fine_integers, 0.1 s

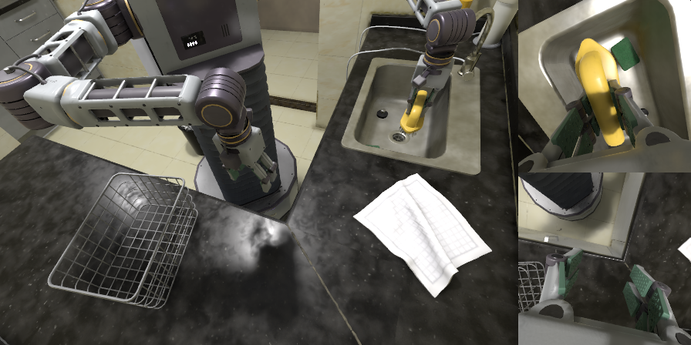R 573 -33 924, -5 8 -100, 76 66 2, 75. L 479 522 831, 1 0 -100, -77 -64 0, 24. Camera 951 -79 1408, -61 10 -78, 34 93 -14
57287,-3280,92353,-12707,-27866,-801,7521,47941,52227,83083,-28448,13306,-95,2392

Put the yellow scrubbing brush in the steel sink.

58711,-2075,90350,-14851,-26654,-999,7214,47194,54657,78844,-28493,13196,-134,0
